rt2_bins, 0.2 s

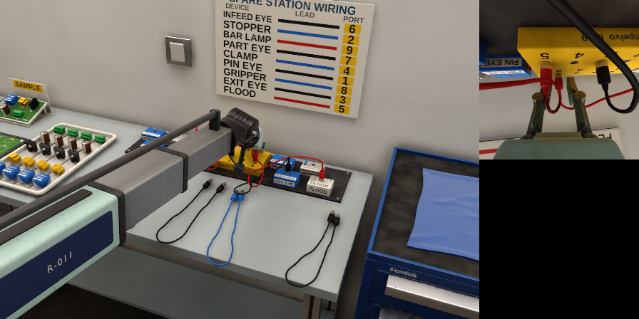R 1013 -45 60, 74 11 -67, -12 99 3, 28. Base. Camera -130 -475 753, 79 33 -52, 39 -92 1

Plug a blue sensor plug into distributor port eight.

0 120 127 156 130 129 127 182 128 128 128
